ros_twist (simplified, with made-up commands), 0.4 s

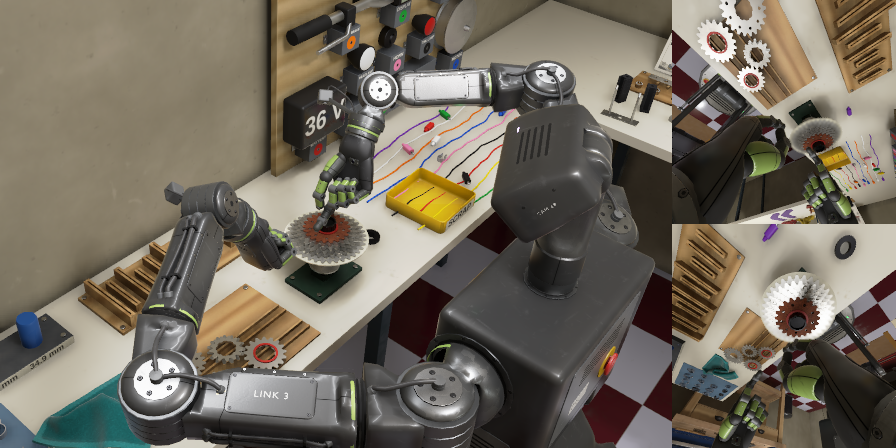R 471 -78 226, -8 98 -20, -12 -21 -97, 0, tips 33 78 95, 29 110 121, 5 41 64, -10 37 59, -22 37 54. L 465 7 225, 3 -98 -21, 13 -20 97, 0, tips 33 -78 94, 28 -109 122, 5 -40 64, -10 -38 59, -22 -38 55. Base. Camera -211 768 1067, 47 -62 -63, -77 -64 5

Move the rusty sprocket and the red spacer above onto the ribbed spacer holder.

right_twist: {linear: {x: 0.042, y: -0.218, z: -0.012}, angular: {x: 0.01, y: 0.01, z: 0.04}}
right_gripper: {position: 0.000}
right_thumb: {thumb_x: 0.000, thumb_y: 0.000, thumb_z: 0.000}
right_index: {index_x: 0.000, index_y: 0.000, index_z: 0.000}
right_middle: {middle_x: 0.000, middle_y: 0.000, middle_z: 0.000}
right_ring: {ring_x: 0.000, ring_y: 0.000, ring_z: 0.000}
right_little: {little_x: 0.000, little_y: 0.000, little_z: 0.000}
left_twist: {linear: {x: 0.035, y: -0.220, z: -0.010}, angular: {x: 0.00, y: -0.01, z: 0.05}}
left_gripper: {position: 0.000}
left_thumb: {thumb_x: 0.000, thumb_y: 0.000, thumb_z: 0.000}
left_index: {index_x: 0.000, index_y: 0.000, index_z: 0.000}
left_middle: {middle_x: 0.000, middle_y: 0.000, middle_z: 0.000}
left_ring: {ring_x: 0.000, ring_y: 0.000, ring_z: 0.000}
left_little: {little_x: 0.000, little_y: 0.000, little_z: 0.000}
cmd_vel: {linear: {x: 0.000, y: 0.000}, angular: {z: 0.000}}
